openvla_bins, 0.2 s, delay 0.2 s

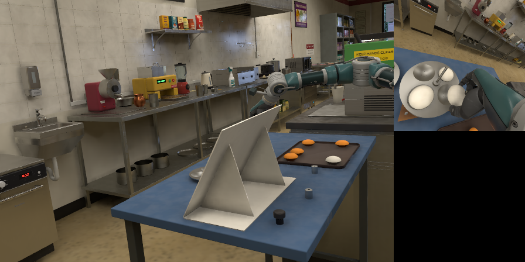R 255 -3 1476, 1 99 16, -43 -14 89, 33, tips 15 12 124, 15 77 125, 6 43 69, -10 41 61, -22 39 56. Base. Camera 440, -9 -98 -20

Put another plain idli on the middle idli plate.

128 136 130 128 128 128 49 128 128 128 128 128 128 128 128 128 128 128 128 128 128 128 128 128 128
